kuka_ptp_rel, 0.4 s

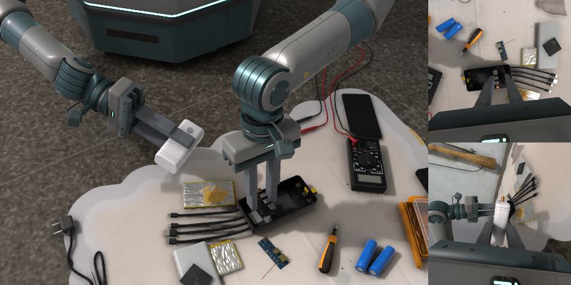R joints 39 10 -68 79 -90 20 37, 602 235 113, 25 93 -26, -6 -25 -97, 32. L joints 49 47 -60 88 53 -84 76, 646 398 59, 14 11 -98, 65 -76 0, 31. Torso joints 28. Camera 1084 410 737, -62 -15 -77, -24 97 0

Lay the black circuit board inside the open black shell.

R: GRIP(22.2)
L: PTP_REL {A1 -0.24, A2 -0.15, A3 0.04, A4 -0.48, A5 -0.01, A6 0.41, A7 -0.24}
L: GRIP(0.0)
